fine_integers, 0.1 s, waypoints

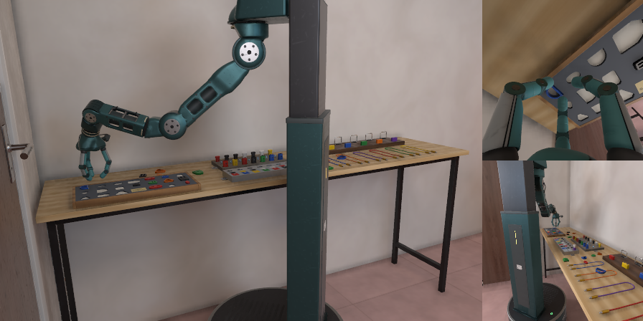R 631 136 63, 1 1 -100, -86 50 0, 35, tips 0 -26 152, 22 13 153, -23 13 153. Base. Camera -294 1246 426, 30 -92 -24, -95 -31 -3
63063,13583,6337,-15619,27163,23,3534,0,-2599,15245,2247,1297,15272,-2250,1299,15252,0,0,0

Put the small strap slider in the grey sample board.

59264,8346,6528,-14701,27766,54,3641,0,-2561,15262,2289,1248,15268,-2254,1259,15257,-2,0,2
